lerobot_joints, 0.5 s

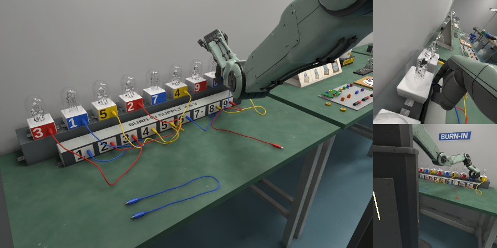R joints 56 44 56 -31 -75 77, 433 -685 101, 22 -16 -96, -60 -80 -1, 0, tips 17 44 128, 25 66 132, 8 54 75, -13 52 67. Torso joints 645. Base. Camera 146 427 554, 33 -79 -51, -92 -39 0
{"j1.pos": 56.1, "j2.pos": 43.9, "j3.pos": 56.2, "j4.pos": -30.6, "j5.pos": -75.1, "j6.pos": 77.0, "grip.pos": 0, "thumb_x.pos": 17.4, "thumb_y.pos": 43.9, "thumb_z.pos": 127.9, "index_x.pos": 24.5, "index_y.pos": 66.5, "index_z.pos": 131.5, "middle_x.pos": 8.0, "middle_y.pos": 54.5, "middle_z.pos": 75.4, "ring_x.pos": -13.5, "ring_y.pos": 52.3, "ring_z.pos": 67.1, "t1.pos": 645.2, "forward.pos": 0.0, "left.pos": 0.0, "turn_left.pos": 0.0}

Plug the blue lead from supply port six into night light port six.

{"j1.pos": 56.3, "j2.pos": 43.2, "j3.pos": 57.7, "j4.pos": -30.3, "j5.pos": -75.1, "j6.pos": 76.9, "grip.pos": 0, "thumb_x.pos": 19.5, "thumb_y.pos": 49.9, "thumb_z.pos": 124.9, "index_x.pos": 25.6, "index_y.pos": 59.4, "index_z.pos": 127.5, "middle_x.pos": 8.0, "middle_y.pos": 54.1, "middle_z.pos": 74.8, "ring_x.pos": -13.5, "ring_y.pos": 52.3, "ring_z.pos": 67.2, "t1.pos": 645.3, "forward.pos": 0.1, "left.pos": 0.0, "turn_left.pos": 0.0}
